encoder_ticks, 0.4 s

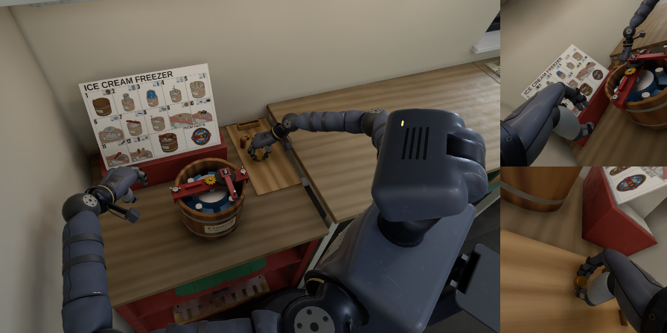R joints 53 53 -79 68 104 -33 -44, 587 -341 25, 0 0 -100, 76 65 0, 18, tips 15 29 124, 24 62 126, 7 63 125, -10 40 58, -21 40 52. L joints 85 50 -89 79 131 -44 -55, 635 177 296, 14 -31 -94, -41 85 -34, 31, tips 14 -24 124, 24 -70 125, 6 -70 125, -10 -40 66, -21 -39 60. Torso joints 723. Base. Camera 101 396 1063, 36 -51 -78, -76 -64 6
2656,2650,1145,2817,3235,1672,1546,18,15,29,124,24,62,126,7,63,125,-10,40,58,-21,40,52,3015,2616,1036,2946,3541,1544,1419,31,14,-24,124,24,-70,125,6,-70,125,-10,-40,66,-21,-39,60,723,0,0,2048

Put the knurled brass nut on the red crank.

2689,2670,1121,2852,3228,1664,1575,4,18,50,117,22,51,122,6,55,122,-11,42,56,-21,41,51,3012,2617,1036,2947,3541,1546,1417,31,15,-24,124,24,-70,125,6,-70,125,-10,-40,66,-21,-39,60,725,0,0,2048
